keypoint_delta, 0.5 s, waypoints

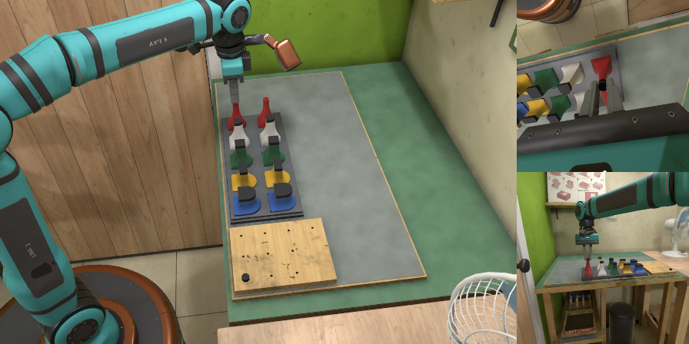R -87 704 969, 0 100 0, -11 0 99, 13. Base. Camera 823, -3 71 70, 100 4 0

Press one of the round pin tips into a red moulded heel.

R500511500498500513501500486 B500500500
